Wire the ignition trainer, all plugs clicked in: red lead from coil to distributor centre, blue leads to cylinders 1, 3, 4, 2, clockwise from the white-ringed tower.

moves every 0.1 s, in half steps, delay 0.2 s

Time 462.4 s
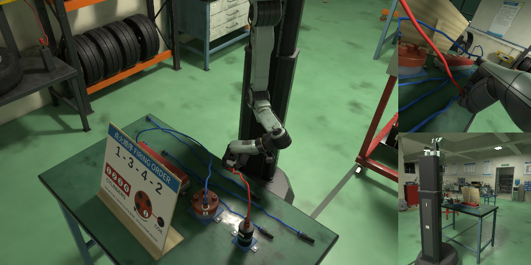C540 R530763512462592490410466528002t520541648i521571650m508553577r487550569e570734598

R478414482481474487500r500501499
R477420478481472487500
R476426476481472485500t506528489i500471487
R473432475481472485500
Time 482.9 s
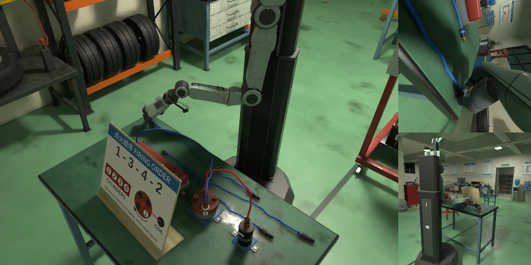C540 R432775612456576547426499432001t519543648i521572650m508553577r487550569e562734606

R499448496496510495500t503525490i505473489
R497428484492520494500t503521493i504478492m500500499r500501499
R496422472489528491500t503524491i504475490
R495426462486532490500t504527490i505472488
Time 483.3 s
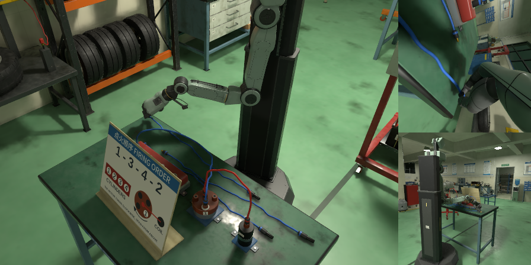C540 R432765610462579548421500438001t519542648i521572650m508554576r487552568e560734606

R495432456484534490500t504528488i506471487
R496436453484534490500
R498440452484532490500
R497444451483532493500t504528489
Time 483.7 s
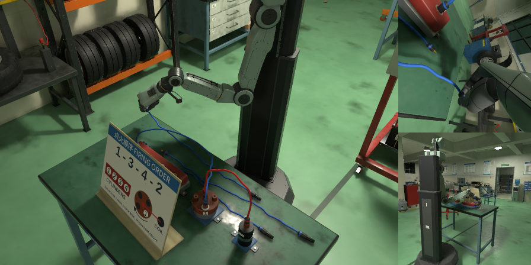C540 R432750601480587546408500460001t520542648i521572650m508554575r487552567e548732603

R496446451481534493500
R497448451479532494500
R497448451480530496500
R499446448480530496500
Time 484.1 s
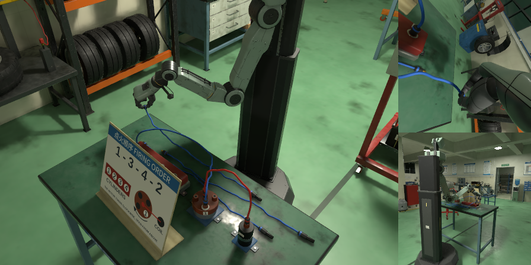C540 R432739590494593536401501483001t520542648i521572650m508554575r487552567e536728597

R499446448478530496500
R500446446475528499500
R501444443473526500500
R502442439471522502500t503522492i504477491
